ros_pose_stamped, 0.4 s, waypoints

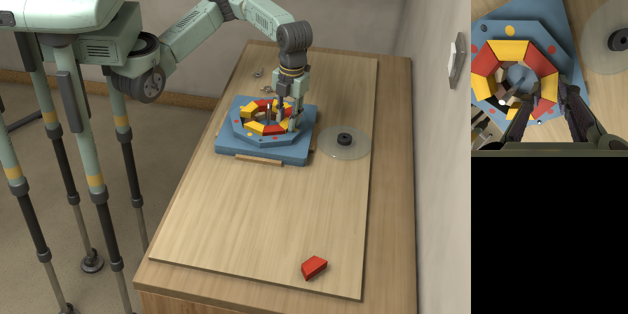R 633 -23 945, 0 0 -100, 87 -50 0, 29. Base. Camera 616 -1156 1771, -8 76 -65, 99 11 0
pose: {position: {x: 0.6333, y: -0.0234, z: 0.9445}, orientation: {x: 0.865, y: 0.502, z: -0.002, w: 0.001}}
gripper: {position: 0.0285}
base: {forward: 0.0000, left: 0.0000, turn_left: 0.000}

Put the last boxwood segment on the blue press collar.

pose: {position: {x: 0.6334, y: -0.0235, z: 0.9438}, orientation: {x: 0.865, y: 0.502, z: -0.001, w: 0.001}}
gripper: {position: 0.0435}
base: {forward: -0.0002, left: 0.0000, turn_left: 0.000}
